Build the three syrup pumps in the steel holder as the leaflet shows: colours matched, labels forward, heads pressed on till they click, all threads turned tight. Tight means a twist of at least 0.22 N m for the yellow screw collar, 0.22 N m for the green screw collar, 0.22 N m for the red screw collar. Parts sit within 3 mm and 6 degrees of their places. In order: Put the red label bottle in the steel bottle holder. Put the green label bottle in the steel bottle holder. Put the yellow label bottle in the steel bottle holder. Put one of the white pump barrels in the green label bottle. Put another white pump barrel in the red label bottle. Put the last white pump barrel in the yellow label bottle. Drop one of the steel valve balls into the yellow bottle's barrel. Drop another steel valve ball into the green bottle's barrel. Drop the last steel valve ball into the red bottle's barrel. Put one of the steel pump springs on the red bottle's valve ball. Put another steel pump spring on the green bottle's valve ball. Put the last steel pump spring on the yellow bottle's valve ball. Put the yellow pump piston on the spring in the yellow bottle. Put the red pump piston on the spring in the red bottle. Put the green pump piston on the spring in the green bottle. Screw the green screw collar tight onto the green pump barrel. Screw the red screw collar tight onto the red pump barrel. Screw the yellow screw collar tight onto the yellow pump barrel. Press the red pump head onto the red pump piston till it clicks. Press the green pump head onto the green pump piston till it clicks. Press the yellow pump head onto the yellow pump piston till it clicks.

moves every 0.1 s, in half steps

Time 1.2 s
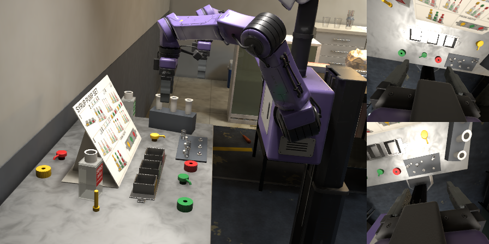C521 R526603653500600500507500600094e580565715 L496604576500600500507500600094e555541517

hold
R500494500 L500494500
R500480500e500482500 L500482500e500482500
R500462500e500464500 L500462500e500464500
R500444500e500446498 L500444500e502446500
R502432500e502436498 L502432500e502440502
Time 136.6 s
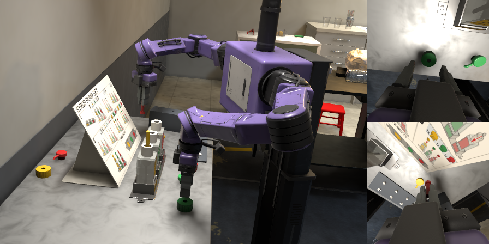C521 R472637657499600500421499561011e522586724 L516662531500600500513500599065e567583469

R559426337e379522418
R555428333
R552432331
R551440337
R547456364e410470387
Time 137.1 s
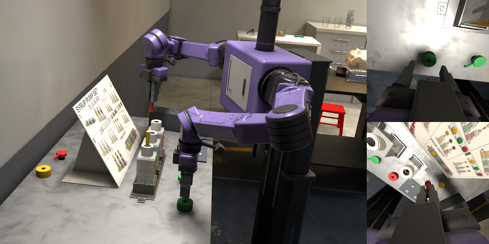C521 R482624625500600500420499561011e498587705 L516662531500600500513500599065e567583469

R540472398e438480409
R527486438
R515494467
R507498485 L500498502
hold
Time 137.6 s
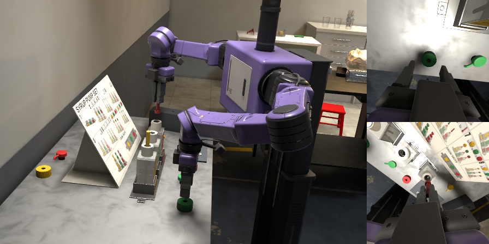C521 R487620611500600500420500561011e490584693 L516662531500600500513500599065e567583469

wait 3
R500500500
hold
hold
R498518498
R498534496
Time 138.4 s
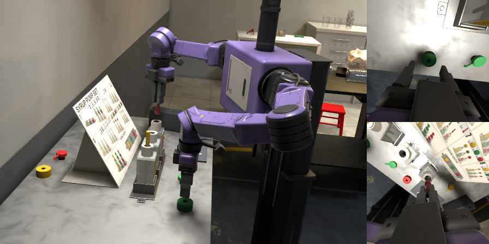C521 R487621611500600500420500561011e489584692 L516662531500600500513500599065e567583469

R498548496
R498552498
R500548500500500500500e504538502
R500544500
R500530500
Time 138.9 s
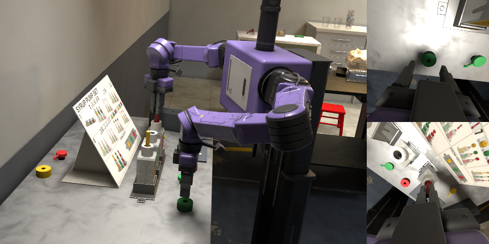C521 R487630610500600500420500561011e490590693 L516662531500600500513500599065e567583469

hold
hold
hold
hold
R500500500500500500521
hold
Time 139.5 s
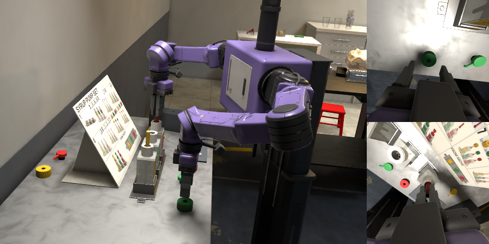C521 R487632610500600500420500561028e490592693 L516662531500600500513500599065e567583469

hold
hold
R500496500
R500478500
R498456502
R493432515
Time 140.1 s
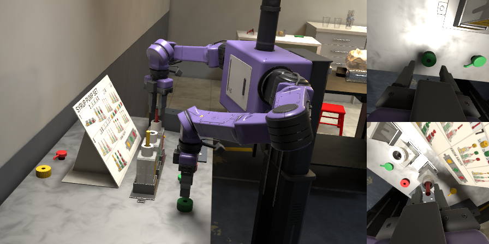C521 R487630610500600500420500561032e490590692 L516662531500600500513500599065e567583469

R483422534e510454525
R462436571e533470558
R441458609e557490586
R423486639e574504598
R416506653e584512597
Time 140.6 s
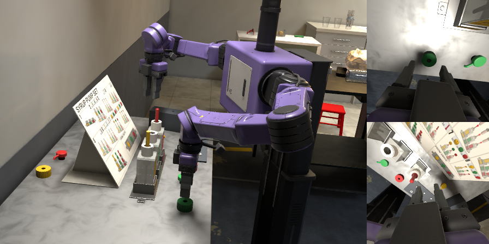C521 R479619624500600499420500560032e497585703 L516662531500600500513500599065e567583469

R413522658e588516589
R413530658e587514579
R412538656502500500500e577510562
R410544654e566506549
R410550652e555504538
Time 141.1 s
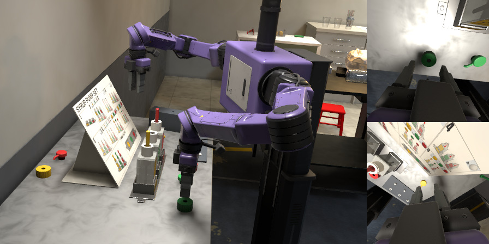C521 R462624653501600499420501560032e512587718 L516662531500600500513500599065e567583469

R408556650e542504527
R408560648e527508516
R406562646
R403564644
R401566643
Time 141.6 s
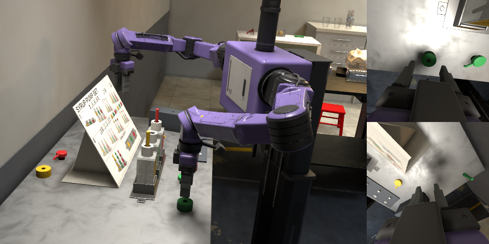C521 R444635681501600499420501561032e517589722 L516662531500600500513500599065e567583469

R397566639
R395564637e451534462
R394562633
R398562627
R418558603
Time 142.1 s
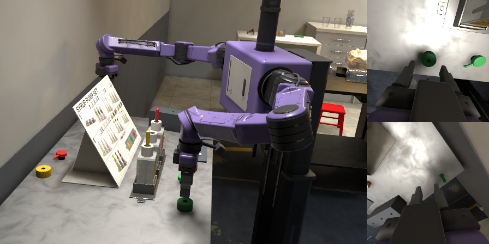C521 R424646708501600499420502561032e507594714 L516662531500600500513500599065e567583469

R442550575
R465534543
R482520524
hold
hold
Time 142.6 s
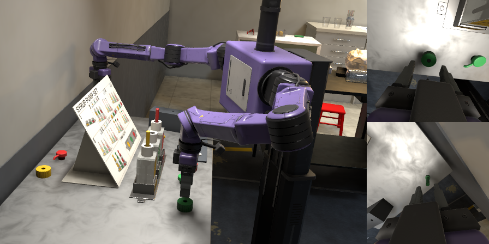C521 R417653718501600499420501561032e499596705 L516662531500600500513500599065e567583469

hold
hold
hold
R504518502
R506538502
R508560501
